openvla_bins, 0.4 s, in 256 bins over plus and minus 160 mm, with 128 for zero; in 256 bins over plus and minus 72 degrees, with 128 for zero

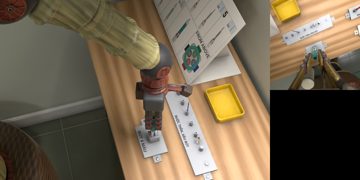R 54 83 1128, 3 54 84, -9 84 -54, 25. Base. Camera 1127, -3 -54 -84

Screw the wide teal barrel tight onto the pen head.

128 128 128 128 118 113 0 128 128 128
